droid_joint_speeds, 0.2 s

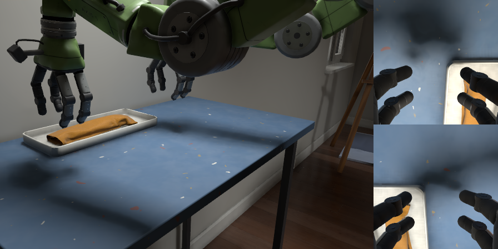R joints -6 -16 57 73 126 138 -36, 493 -160 970, 11 -2 -99, -98 18 -11, 58, tips 18 -37 147, 18 37 147, -18 37 146, -18 -37 147. L joints -5 1 43 70 129 136 -57, 548 157 970, 11 -2 -99, 98 -17 11, 59, tips 18 38 146, 18 -37 146, -18 -37 146, -18 37 146. Torso joints 809. Base. Camera 41 583 1148, 44 -84 -30, -88 -47 3

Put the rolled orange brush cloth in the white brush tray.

[0.11, -0.37, 0.21, 0.23, -0.10, 0.14, -0.21, 0.54, 0.000, 0.000, 0.000, 0.000, 0.000, 0.000, 0.000, 0.000, 0.000, 0.000, 0.000, 0.000, 0.18, -0.28, 0.22, 0.15, -0.11, 0.18, -0.30, 0.53, 0.000, 0.000, 0.000, 0.000, 0.000, 0.000, 0.000, 0.000, 0.000, 0.000, 0.000, 0.000, 0.000, 0.000, 0.000, 0.00]
